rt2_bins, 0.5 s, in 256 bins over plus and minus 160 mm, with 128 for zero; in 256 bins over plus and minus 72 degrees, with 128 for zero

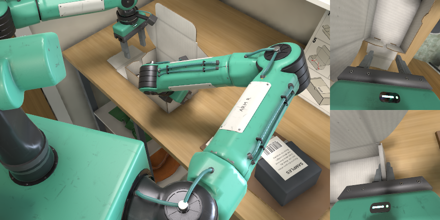R 603 -74 25, 55 -29 -79, -49 -87 -1, 10. L 694 136 101, 0 -1 -100, -93 36 0, 67. Base. Camera -168 -352 909, 59 28 -76, 33 -94 -9

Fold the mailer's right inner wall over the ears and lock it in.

0 129 128 137 125 130 128 237 143 162 130 127 130 182 70 128 128 128
